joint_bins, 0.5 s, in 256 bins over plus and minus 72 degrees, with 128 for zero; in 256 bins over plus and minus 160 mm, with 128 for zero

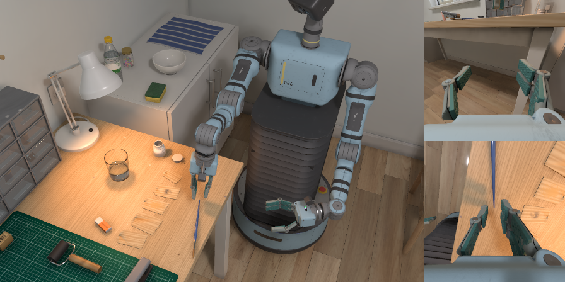R joints 77 -4 33 -5 -102 165, 597 -185 801, 14 -5 -99, 31 -95 9, 26. L joints 18 4 59 96 -64 78, 492 43 650, 47 -88 -7, -88 -47 0, 91. Torso joints 147. Camera 1392 184 1846, -68 -28 -68, -39 92 0

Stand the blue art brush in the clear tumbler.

126 129 120 128 134 128 29 128 128 128 128 128 128 193 128
